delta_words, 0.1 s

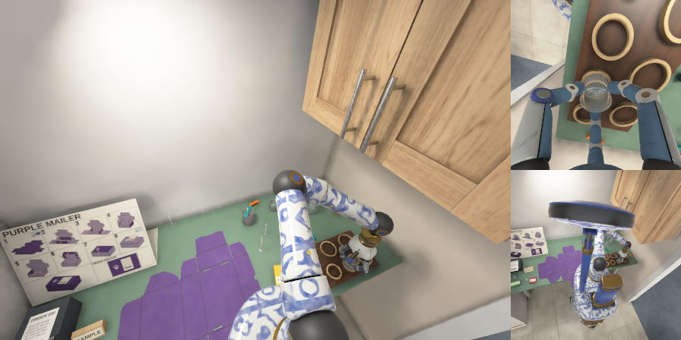R 393 768 351, -1 100 -1, -13 0 99, 40, tips 0 -28 146, 24 14 146, -25 14 146. Base. Head -14 40. Camera 1607, 0 64 77, 100 0 0

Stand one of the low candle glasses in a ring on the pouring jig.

R down 2 tipaway 0 close 15t500510496i488492495m513493495
